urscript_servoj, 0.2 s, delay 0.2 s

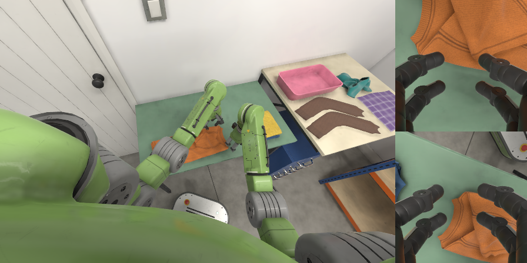R joints -19 -19 65 61 129 136 2, 455 -70 878, 0 0 -100, -82 57 0, 36, tips 18 -26 147, 18 26 147, -18 26 146, -18 -26 147. L joints -14 -2 60 45 46 -129 16, 530 86 881, 0 0 -100, -71 70 0, 36, tips 18 26 146, 18 -26 146, -18 -26 146, -18 26 147. Torso joints 739. Base. Camera 97 19 1568, 46 15 -87, 30 -95 0
servoj([-0.3313, -0.3325, 1.1356, 1.0655, 2.2459, 2.3777, 0.0404]) # right
rq_move(183) # right
set_thumb([0.018, -0.026, 0.147]) # right
set_index([0.018, 0.026, 0.147]) # right
set_middle([-0.018, 0.026, 0.146]) # right
set_ring([-0.018, -0.026, 0.147]) # right
servoj([-0.2458, -0.0373, 1.0557, 0.7795, 0.8058, -2.2534, 0.2752]) # left
rq_move(182) # left
set_thumb([0.018, 0.026, 0.146]) # left
set_index([0.018, -0.026, 0.146]) # left
set_middle([-0.018, -0.026, 0.146]) # left
set_ring([-0.018, 0.026, 0.147]) # left
set_torso([0.739])
set_base([0.000, 0.000, 0.0000])

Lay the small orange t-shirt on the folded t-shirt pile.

servoj([-0.3470, -0.3165, 1.1034, 1.0748, 2.2534, 2.3685, 0.1155]) # right
rq_move(182) # right
set_middle([-0.018, 0.026, 0.147]) # right
servoj([-0.2530, 0.0298, 0.9982, 0.7465, 0.7844, -2.2196, 0.2326]) # left
set_index([0.018, -0.027, 0.146]) # left
set_middle([-0.018, -0.027, 0.146]) # left
set_ring([-0.018, 0.026, 0.146]) # left
set_base([0.000, 0.000, -0.0002])
